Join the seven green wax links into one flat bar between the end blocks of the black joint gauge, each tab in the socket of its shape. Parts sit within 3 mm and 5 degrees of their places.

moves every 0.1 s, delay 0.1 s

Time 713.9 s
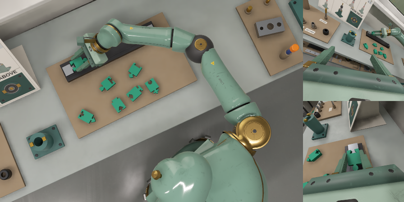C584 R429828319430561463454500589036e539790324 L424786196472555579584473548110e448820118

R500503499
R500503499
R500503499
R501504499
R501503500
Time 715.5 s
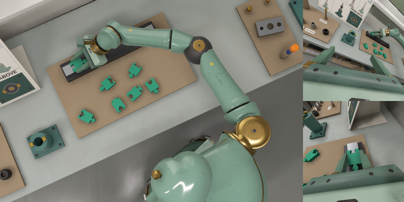C584 R429831318429561464454500589036e539793324 L424786196472555579584473548110e448820118

R501505499
hold
hold
hold
R501500499500500500516
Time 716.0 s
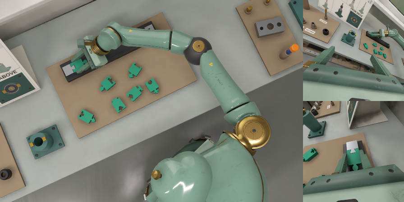C584 R429833318429561464454500589036e539793324 L424786196472555579584473548110e448820118

hold
R501500499
hold
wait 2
R501490500500500500504
R503480498500499500500
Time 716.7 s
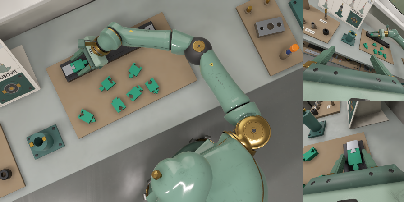C584 R429833318429561464454500589052e539793324 L424786196472555579584473548110e448820118

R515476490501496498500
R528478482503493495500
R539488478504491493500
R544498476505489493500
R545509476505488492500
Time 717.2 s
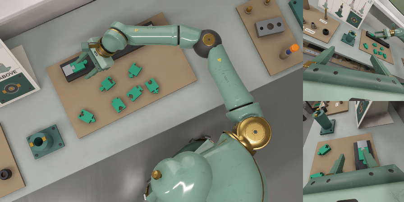C584 R442824311438567460445500584056e550784330 L424786196472555579584473548110e448820118

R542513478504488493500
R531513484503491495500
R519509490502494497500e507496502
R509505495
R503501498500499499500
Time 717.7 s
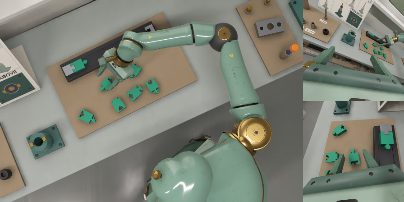C584 R458829303450575456433499574056e558782332 L424786196472555579584473548110e448820118

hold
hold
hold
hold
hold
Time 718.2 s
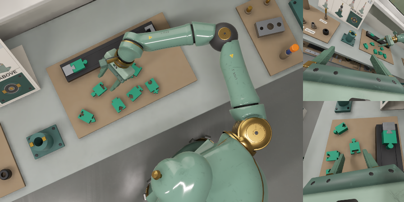C584 R458829302451575456433500574056e558782332 L424786196472555579584473548110e448820118

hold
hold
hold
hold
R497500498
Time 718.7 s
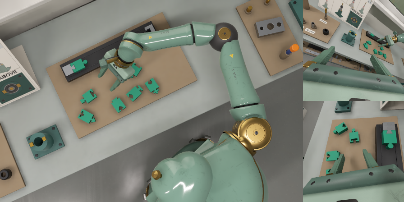C584 R458829302451575456433500574056e558782332 L424786196472555579584473548110e448820118

R494500495
R493501495
R494500496
hold
hold
